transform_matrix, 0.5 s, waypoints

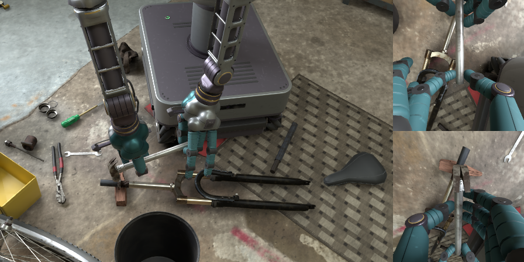R 474 -363 166, -11 12 -99, -98 -21 8, 14, tips 0 -23 231, 37 20 235, 0 20 234, -37 20 234. L 444 -185 192, 4 -25 -97, -99 -17 0, 16, tips 0 27 231, 37 -128 231, 0 -17 233, -37 -128 231. Camera 1372 -421 1402, -62 18 -76, 20 98 7
right matrix: 0.193 -0.975 -0.107 0.474 -0.971 -0.206 0.120 -0.363 -0.139 0.081 -0.987 0.166; gripper: 0.014; thumb: 0.000 -0.023 0.231; index: 0.037 0.020 0.235; middle: 0.000 0.020 0.234; ring: -0.037 0.020 0.234
left matrix: 0.167 -0.985 0.042 0.444 -0.953 -0.172 -0.249 -0.185 0.253 0.001 -0.968 0.192; gripper: 0.016; thumb: 0.000 0.027 0.231; index: 0.037 -0.128 0.231; middle: 0.000 -0.017 0.233; ring: -0.037 -0.128 0.231

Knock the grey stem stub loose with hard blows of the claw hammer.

right matrix: 0.197 -0.977 -0.087 0.470 -0.978 -0.189 -0.094 -0.366 0.076 0.103 -0.992 0.209; gripper: 0.000; thumb: 0.000 -0.005 0.224; index: 0.037 0.008 0.231; middle: 0.000 0.010 0.231; ring: -0.037 0.011 0.231
left matrix: 0.166 -0.985 0.043 0.442 -0.953 -0.171 -0.249 -0.186 0.253 0.000 -0.968 0.192; gripper: 0.000; thumb: 0.000 0.010 0.224; index: 0.037 -0.125 0.232; middle: 0.000 0.010 0.222; ring: -0.037 -0.125 0.232
